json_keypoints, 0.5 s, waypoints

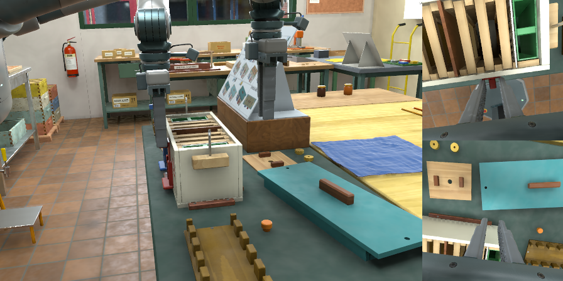R 673 -141 188, 0 0 -100, -16 -99 0, 22. L 445 -52 129, 0 0 -100, -16 -99 0, 27. Base. Camera 253 -933 393, 32 90 -29, 94 -35 -3
{"right": {"points": [672.7, -141.3, 307.7, 676.0, -120.1, 187.7, 669.1, -161.9, 187.6]}, "left": {"points": [444.5, -51.4, 248.7, 441.0, -75.0, 128.7, 448.6, -28.3, 128.6]}, "base": [0.0, 0.0, 0.000]}

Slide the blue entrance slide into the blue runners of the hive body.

{"right": {"points": [672.9, -140.8, 307.8, 675.9, -120.1, 187.8, 669.0, -161.8, 187.8]}, "left": {"points": [458.4, 34.1, 291.0, 453.9, 7.6, 170.9, 462.6, 61.3, 171.0]}}
